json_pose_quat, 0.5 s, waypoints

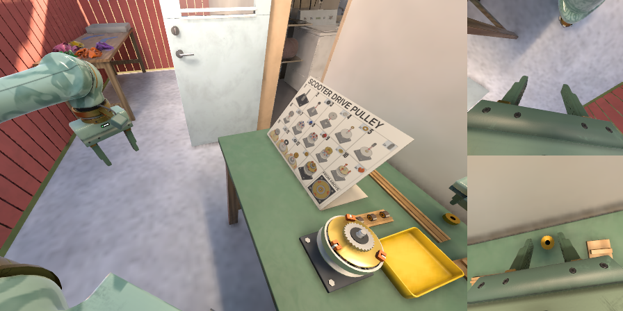R 610 -512 64, 29 -40 -87, -81 -58 -1, 49. L 372 450 182, 0 0 -100, -94 34 0, 67. Base. Camera 150 28 520, 67 25 -70, 35 -94 0
{"right": {"position": [0.610, -0.512, 0.064], "rotation": [0.113, 0.860, -0.442, 0.228], "gripper": 0.049}, "left": {"position": [0.372, 0.450, 0.182], "rotation": [0.002, -0.573, 0.820, 0.000], "gripper": 0.067}, "base": [0.000, 0.000, 0.000]}

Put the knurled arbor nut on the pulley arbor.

{"right": {"position": [0.611, -0.512, 0.019], "rotation": [0.112, 0.860, -0.441, 0.233]}, "left": {"position": [0.371, 0.450, 0.182]}}
